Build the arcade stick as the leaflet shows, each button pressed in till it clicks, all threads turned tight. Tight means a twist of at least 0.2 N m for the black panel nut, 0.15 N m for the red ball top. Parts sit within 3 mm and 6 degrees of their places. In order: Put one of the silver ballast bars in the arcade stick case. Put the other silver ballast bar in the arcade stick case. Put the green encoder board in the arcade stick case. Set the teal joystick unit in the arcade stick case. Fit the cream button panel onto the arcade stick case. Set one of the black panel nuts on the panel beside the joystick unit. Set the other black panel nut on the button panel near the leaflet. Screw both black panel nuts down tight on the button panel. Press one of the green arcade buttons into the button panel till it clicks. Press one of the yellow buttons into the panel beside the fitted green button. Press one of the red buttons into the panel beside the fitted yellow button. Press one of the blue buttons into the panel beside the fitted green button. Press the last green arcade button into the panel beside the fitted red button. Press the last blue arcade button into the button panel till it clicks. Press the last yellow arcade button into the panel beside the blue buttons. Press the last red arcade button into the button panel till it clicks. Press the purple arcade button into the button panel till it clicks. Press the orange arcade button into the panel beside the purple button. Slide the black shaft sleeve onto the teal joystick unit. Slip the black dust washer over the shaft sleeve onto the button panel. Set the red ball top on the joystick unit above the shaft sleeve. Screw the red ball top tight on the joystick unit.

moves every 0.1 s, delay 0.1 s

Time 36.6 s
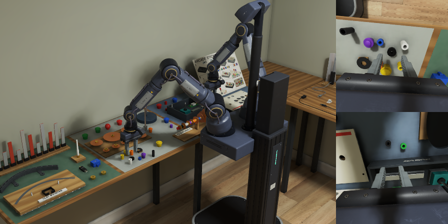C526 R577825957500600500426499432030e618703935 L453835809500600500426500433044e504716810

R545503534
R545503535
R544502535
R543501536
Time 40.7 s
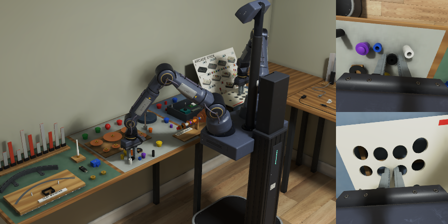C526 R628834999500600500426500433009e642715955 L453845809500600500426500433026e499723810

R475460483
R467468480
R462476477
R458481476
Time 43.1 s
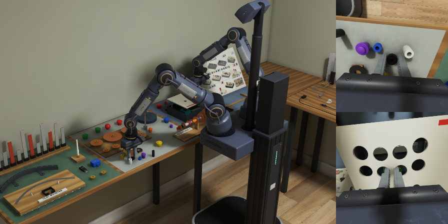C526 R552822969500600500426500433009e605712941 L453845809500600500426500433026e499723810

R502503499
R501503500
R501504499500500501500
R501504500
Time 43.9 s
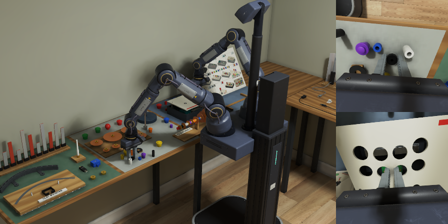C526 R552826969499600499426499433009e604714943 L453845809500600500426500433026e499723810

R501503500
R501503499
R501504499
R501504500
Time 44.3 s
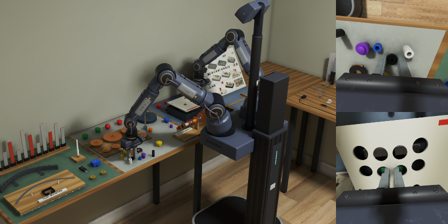C526 R552828969499600499426499433009e603715943 L453845809500600500426500433026e499723810

R501504500
R501503499
R501504499
R501504500
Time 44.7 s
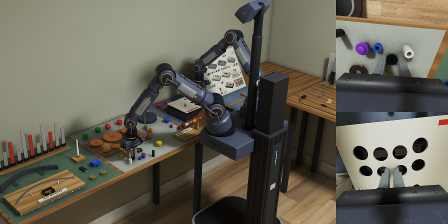C526 R552831969499600499426499433009e602716944 L453845809500600500426500433026e499723810

R501504500
R501503500
R501503499
R501503499
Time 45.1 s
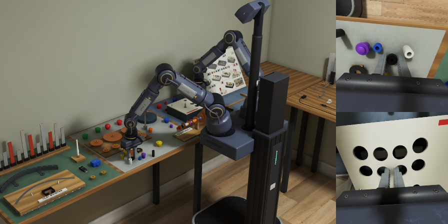C526 R552833969499600499426499433009e601717945 L453845809500600500426500433026e499723810

R501502500
hold
R501499500 L501499500
hold
hold
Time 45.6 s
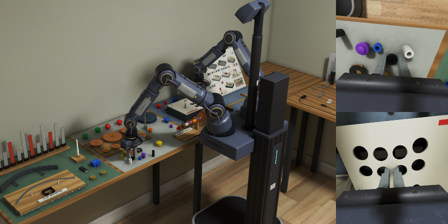C526 R552833969499600499426498433009e601717945 L453845809500600500426500433026e499723810

hold
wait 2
R502499499500500499515 L502486502500498500500
R502499500501500499500 L504472507500495500500
L509465520500490500500
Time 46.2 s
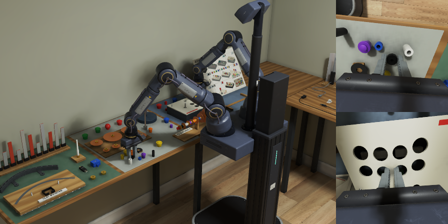C526 R552833969500600499426499433010e600717945 L454842810500600500428500431026e500721810

R502497500 L514465533500486500500
R502491500 L518470542500484500500
R506484499500501500500 L521476547500483500500
R518483496501502501500 L521483548500483500500
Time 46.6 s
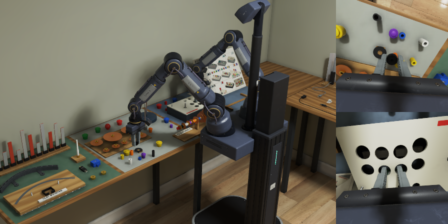C526 R552831969500600500426500433024e601716944 L460828825500600500443500418026e509710817

R532485494501503501520 L521486550500482500500
R542489493501503501500 L522488550500481500500
R548493492502504501500 L521489548500480500500
R550496491502505502500 L520491547501480500500
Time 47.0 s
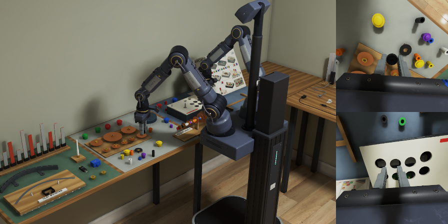C526 R567825966498600502423500436028e611708940 L469823846500600499468499405026e515705826

R549497491502505502500 L520493546501481500500
R550499491502505501500 L519494545500481500500
R550500491502506501500 L519495545500481500500
R550502491502506501500 L519496545501481500500
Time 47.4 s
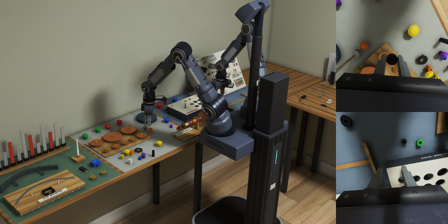C526 R591824962496600506418500443044e628700934 L478820869500600499500499400026e520702838

R550503491503505501500 L519496545501481500500
R550505491503505501500 L519497546500481500500
R549508491502505501500 L519497545500481500500
R546512491502505501500 L520498546501481500500
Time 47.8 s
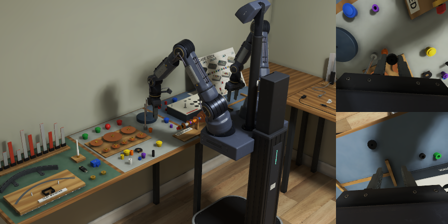C526 R609826959494599510414500449044e637697931 L485819886500600499525499403026e523703847

R541516492502504501500 L520498546501481500500
R528518495 L520499547500481500500
R514517497500501500500 L520500548500481500500
R504510499 L520501549501482500500
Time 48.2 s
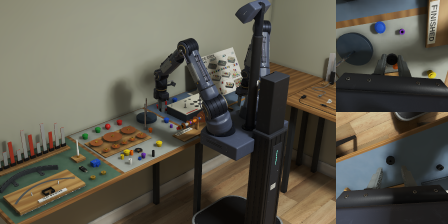C526 R624833956493599512412499453044e640699933 L494818907500600499551499414026e528705861

R501504499 L521501550501482500500
R501500499 L521501549500482500500
L521503551500483500500
L519505547501485501500
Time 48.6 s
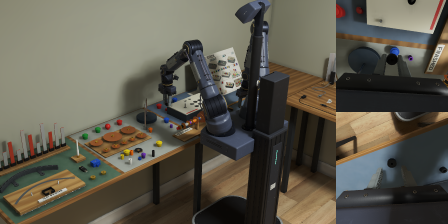C526 R625835956493599512411499454044e637700937 L504819932500600499575499433026e538714880

L518507542501487501500
L514510531501490500500
L508512518501494500500
L502508506
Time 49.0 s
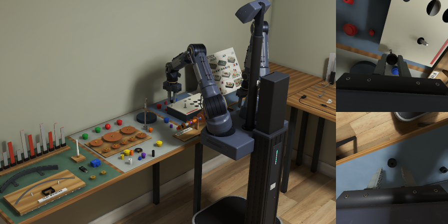C526 R625836956493599512411499454044e637700937 L510823946500600499583500445026e542720888

hold
hold
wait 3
R499499498 L499499498
hold
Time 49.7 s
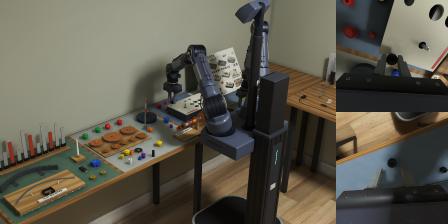C526 R625835956493599512411499454044e637700937 L510825947500600500584500446026e542722890

R499499498 L499499498
hold
hold
hold
R500511500501500500500 L500500499
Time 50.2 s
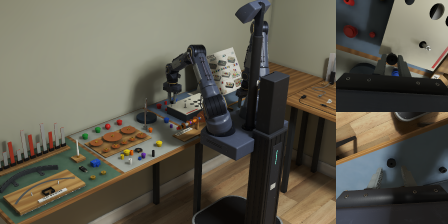C526 R624835956493599512411499454044e637700936 L510825946500600500584500446026e542722890

R501522500 L500501499500499499500
R500523500 L499504500
R500518500 L499505500
R501510499 L500503498
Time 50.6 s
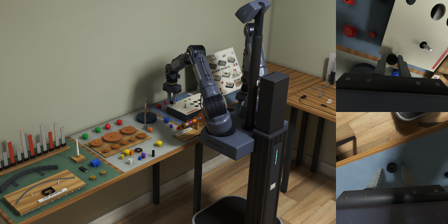C526 R624843956493599512411500454044e628706944 L510826947501600500584499446026e542723890

R500503499501501500474
L500500497
hold
L501499498
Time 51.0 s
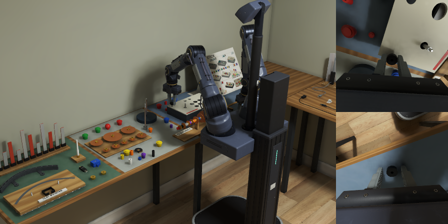C526 R624846956494599513411500454036e623709947 L510827946501600500584499446026e541723890

L501500499
L501500500
R500500499500500500492
L499499500
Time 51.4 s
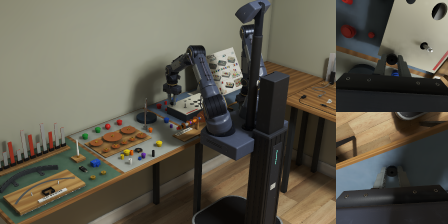C526 R624846956494599513411500454025e623709947 L510827947500600500584500446026e542723890

hold
L499500499
L500501498
hold
